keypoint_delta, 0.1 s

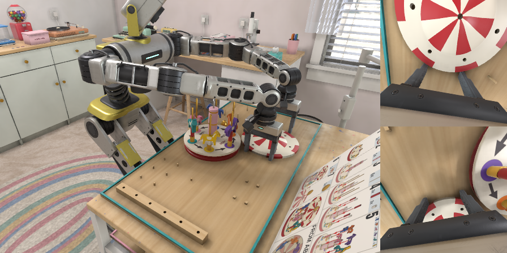R 234 505 707, 0 100 0, -81 0 58, 77. L 355 504 878, 0 100 1, -82 0 58, 76. Base. Camera 527, 0 50 87, 100 0 0

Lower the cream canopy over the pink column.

R501485503497500503504500498 L499485498499500500498500499 B500500500
